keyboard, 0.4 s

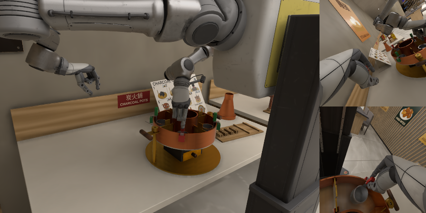R 104 365 820, 2 100 -1, -18 -1 -98, 3, tips 16 37 134, 18 65 136, 7 48 67, -11 46 60. L -265 256 897, 28 91 32, -59 42 -69, 10, tips 15 -32 135, 17 -69 135, 7 -47 80, -11 -44 71. Base. Camera 577, 1 34 94, 100 -3 0

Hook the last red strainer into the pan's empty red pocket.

R> r16 z9 thumb -1 -8 0 index -2 8 0 middle 0 0 4 ring 0 -2 5
